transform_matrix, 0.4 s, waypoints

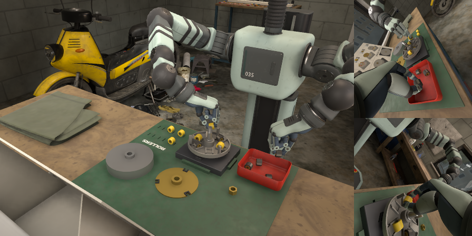R 473 -10 92, -6 25 -97, -49 84 25, 4, tips 14 28 104, 15 50 106, 5 38 53, -9 36 47. L 470 191 80, 0 0 -100, -43 90 0, 4, tips 12 -27 104, 13 -49 105, 6 -38 53, -9 -36 47. Base. Camera 1122 312 519, -72 -49 -49, -57 82 1
right matrix: -0.870 -0.489 -0.064 0.473 -0.489 0.836 0.251 -0.010 -0.070 0.249 -0.966 0.092; gripper: 0.004; thumb: 0.014 0.028 0.104; index: 0.015 0.050 0.106; middle: 0.005 0.038 0.053; ring: -0.009 0.036 0.047
left matrix: -0.904 -0.427 -0.003 0.470 -0.427 0.904 -0.001 0.191 0.003 0.000 -1.000 0.080; gripper: 0.004; thumb: 0.012 -0.027 0.104; index: 0.013 -0.049 0.105; middle: 0.006 -0.038 0.053; ring: -0.009 -0.036 0.047
base: 0.000 0.000 0.000

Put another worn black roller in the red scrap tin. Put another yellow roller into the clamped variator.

right matrix: -0.894 -0.441 -0.083 0.474 -0.445 0.848 0.286 -0.011 -0.056 0.293 -0.955 0.079; gripper: 0.000; thumb: 0.017 0.044 0.099; index: 0.016 0.035 0.100; middle: 0.005 0.038 0.052; ring: -0.009 0.037 0.047
left matrix: -0.904 -0.427 -0.002 0.470 -0.427 0.904 -0.001 0.191 0.003 0.000 -1.000 0.060; gripper: 0.000; thumb: 0.014 -0.042 0.099; index: 0.015 -0.036 0.100
